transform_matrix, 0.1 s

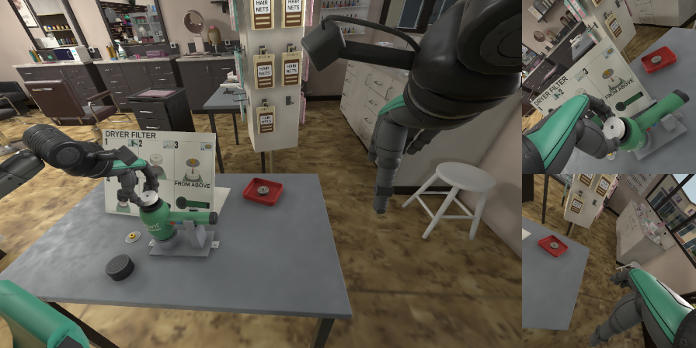R 425 -24 355, 0 0 -100, 100 0 0, 96, tips 15 -12 123, 21 106 124, 4 106 125, -13 107 122, -28 104 102. L 396 468 202, -1 0 -100, -97 -25 1, 34, tips 15 -22 124, 24 -72 125, 6 -70 125, -10 -42 56, -22 -42 51. Base. Camera 144 34 542, 74 33 -59, 37 -93 -5
right matrix: 0.000 1.000 -0.001 0.425 1.000 0.000 0.000 -0.024 0.000 -0.001 -1.000 0.355; gripper: 0.096; thumb: 0.015 -0.012 0.123; index: 0.021 0.106 0.124; middle: 0.004 0.106 0.125; ring: -0.013 0.107 0.122; little: -0.028 0.104 0.102
left matrix: 0.255 -0.967 -0.008 0.396 -0.967 -0.255 0.000 0.468 -0.002 0.007 -1.000 0.202; gripper: 0.034; thumb: 0.015 -0.022 0.124; index: 0.024 -0.072 0.125; middle: 0.006 -0.070 0.125; ring: -0.010 -0.042 0.056; little: -0.022 -0.042 0.051
base: 0.000 0.000 0.000

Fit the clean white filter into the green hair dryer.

left matrix: 0.255 -0.967 -0.008 0.395 -0.967 -0.255 0.000 0.469 -0.002 0.008 -1.000 0.191; gripper: 0.019; thumb: 0.016 -0.036 0.121; index: 0.023 -0.065 0.124; middle: 0.006 -0.065 0.123; ring: -0.011 -0.043 0.056; little: -0.021 -0.041 0.051
